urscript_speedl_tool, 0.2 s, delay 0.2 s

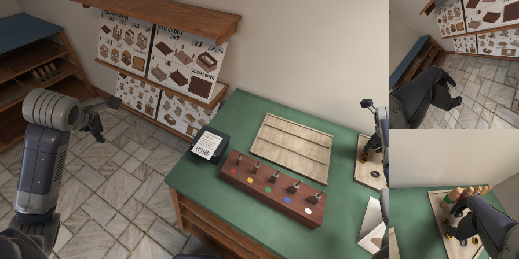R 681 593 405, 0 100 0, 99 0 13, 29, tips 15 25 124, 24 69 125, 7 69 125, -10 41 66, -21 39 59. L -290 446 362, 0 100 0, 38 0 -92, 17, tips 15 -25 125, 15 -69 126, 6 -43 74, -10 -41 66, -21 -39 59. Base. Camera 650, 0 76 65, 100 0 0

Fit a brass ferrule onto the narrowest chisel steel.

speedl(in_tool([0.000, 0.001, 0.056, 0.00, 0.00, 0.00]), a=5) # right
rq_move(180) # right
set_thumb([0.000, 0.000, 0.000]) # right
set_index([0.000, 0.000, 0.000]) # right
set_middle([0.000, 0.000, 0.000]) # right
set_ring([0.000, 0.000, 0.000]) # right
set_little([0.000, 0.000, 0.000]) # right
speedl(in_tool([0.000, 0.000, 0.000, 0.00, 0.00, 0.00]), a=5) # left
rq_move(211) # left
set_thumb([0.000, 0.000, 0.000]) # left
set_index([0.000, 0.000, 0.000]) # left
set_middle([0.000, 0.000, 0.000]) # left
set_ring([0.000, 0.000, 0.000]) # left
set_little([0.000, 0.000, 0.000]) # left
set_base([0.000, 0.000, 0.00])
